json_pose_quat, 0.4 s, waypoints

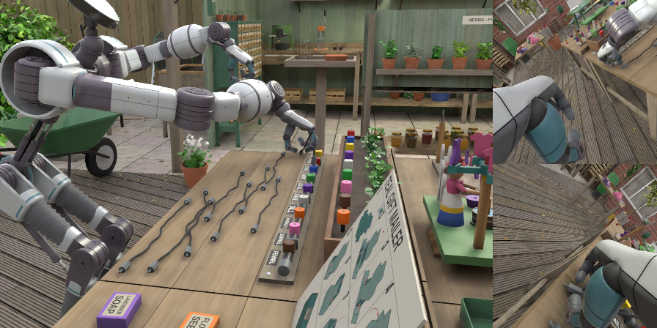R 841 288 10, 6 -22 -97, 96 27 0, 13, tips 24 35 133, 26 81 135, 8 54 93. L 541 597 233, -1 0 -100, -98 18 0, 9, tips 24 -37 133, 26 -79 136, 9 -54 93. Base. Camera 1034 -1515 499, -21 94 -28, 98 22 -1
{"right": {"position": [0.841, 0.288, 0.010], "rotation": [0.091, 0.598, 0.793, -0.071], "gripper": 0.013, "thumb": [0.024, 0.035, 0.133], "index": [0.026, 0.081, 0.135], "middle": [0.008, 0.054, 0.093]}, "left": {"position": [0.541, 0.597, 0.233], "rotation": [0.003, 0.639, -0.769, -0.001], "gripper": 0.009, "thumb": [0.024, -0.037, 0.133], "index": [0.026, -0.079, 0.136], "middle": [0.009, -0.054, 0.093]}, "base": [0.000, 0.000, 0.000]}

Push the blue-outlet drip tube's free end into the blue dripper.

{"right": {"position": [0.841, 0.288, 0.008], "rotation": [0.093, 0.597, 0.794, -0.071], "gripper": 0.007, "thumb": [0.024, 0.040, 0.133], "index": [0.027, 0.076, 0.135]}, "left": {"position": [0.541, 0.596, 0.233], "rotation": [-0.001, 0.638, -0.770, -0.004], "index": [0.026, -0.080, 0.136]}}
